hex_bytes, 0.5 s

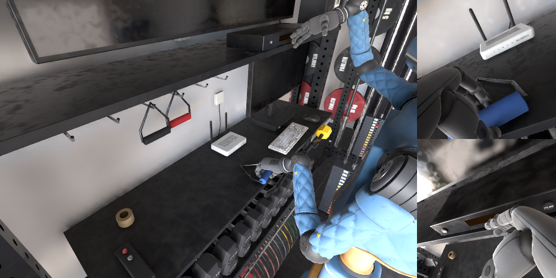R 380 128 910, -57 44 -69, -68 22 70, 96, tips 17 -13 122, 29 106 124, 6 107 125, -18 107 121. L 247 703 777, -6 96 27, 83 20 -52, 25, tips 17 -22 123, 25 -63 124, 6 -63 124, -14 -64 121. Camera 722, -2 54 84, 100 4 0

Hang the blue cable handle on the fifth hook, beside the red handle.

7FF80E80080080080000080080080080080080080080080080080080082D7AB6E185182582CE5A800800800800800800800800800800800800
